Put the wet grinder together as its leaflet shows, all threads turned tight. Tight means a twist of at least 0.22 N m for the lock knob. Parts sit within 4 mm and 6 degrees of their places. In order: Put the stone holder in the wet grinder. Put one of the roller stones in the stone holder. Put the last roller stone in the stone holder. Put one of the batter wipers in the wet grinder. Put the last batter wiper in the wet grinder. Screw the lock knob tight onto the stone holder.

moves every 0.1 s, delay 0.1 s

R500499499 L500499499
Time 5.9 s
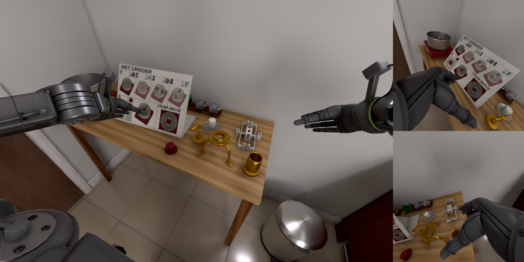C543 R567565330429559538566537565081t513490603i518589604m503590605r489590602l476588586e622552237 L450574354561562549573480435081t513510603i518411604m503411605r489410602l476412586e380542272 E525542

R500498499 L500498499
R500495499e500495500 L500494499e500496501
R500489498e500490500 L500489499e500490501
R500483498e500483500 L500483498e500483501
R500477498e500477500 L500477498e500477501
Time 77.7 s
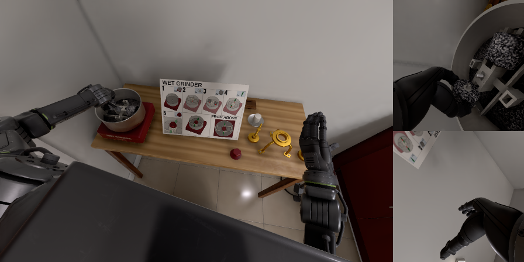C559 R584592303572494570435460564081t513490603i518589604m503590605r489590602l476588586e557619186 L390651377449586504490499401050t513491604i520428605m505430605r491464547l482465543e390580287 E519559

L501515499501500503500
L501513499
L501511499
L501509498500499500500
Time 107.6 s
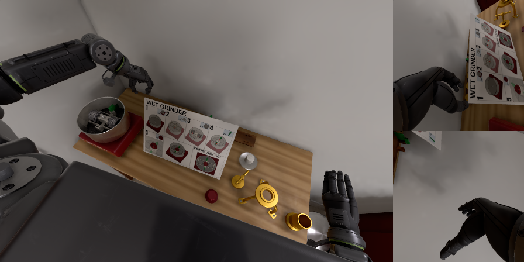C559 R599620272568540561461449577081t513490603i518589604m503590605r489590602l476588586e553598160 L445613361479597507408483465028t512481605i520440606m505440605r491466556l482468550e387558294 E519559

B492520433
B491522427
B491524421
B490525418
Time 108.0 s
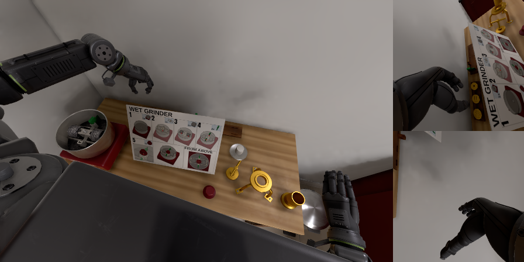C559 R600620272568540561461449577081t513490603i518589604m503590605r489590602l476588586e553598160 L445613361479597507408483465028t512481605i520440606m505440605r491466556l482468550e387558294 E519559

B490525417
B490525418
B491524420
B491523423
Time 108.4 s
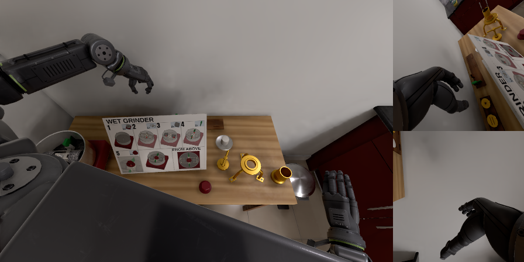C559 R600620272568540561461449577081t513490603i518589604m503590605r489590602l476588586e553598160 L445613361479597507408483465028t512481605i520440606m505440605r491466556l482468550e387558294 E519559

B491522428
B492520434
B493518441
B494515450
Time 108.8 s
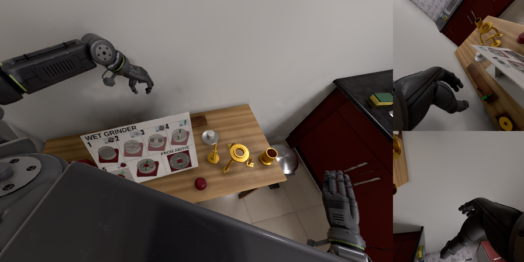C559 R600620272568540561461449577081t513490603i518589604m503590605r489590602l476588586e553598160 L445613361479597507408483465028t512481605i520440606m505440605r491466556l482468550e387558294 E519559

B495512459
B496509470
B497506481
hold
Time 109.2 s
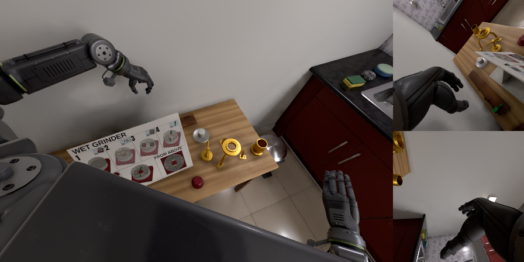C559 R600620272568540561461449577081t513490603i518589604m503590605r489590602l476588586e554598160 L445613361479598507408483465028t512481605i520440606m505440605r491466556l482468550e388558294 E519559

hold
hold
hold
hold
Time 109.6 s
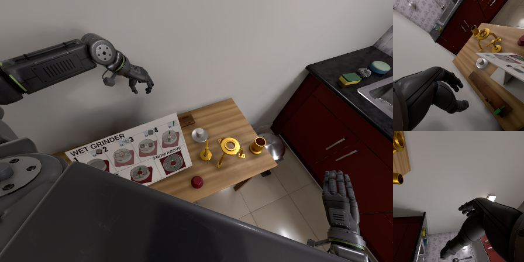C559 R600620272568540561461449577081t513490603i518589604m503590605r489590602l476588586e553598160 L445613361479597507408483465028t512481605i520440606m505440605r491466556l482468550e387558294 E519559

hold
L497509500502500500500
L494521500504500500500
L489536502506499501500
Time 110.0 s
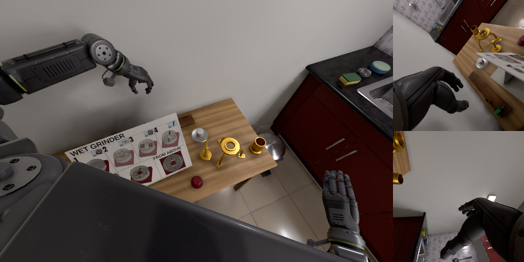C559 R600620272568540561461449577081t513490603i518589604m503590605r489590602l476588586e553598160 L445614361479597508408483465028t512481605i520440606m505440605r491466556l482468550e387558294 E519559

L485548502507499501500
L482559504507499501500
L479567504506499501500
L479572505503499501500
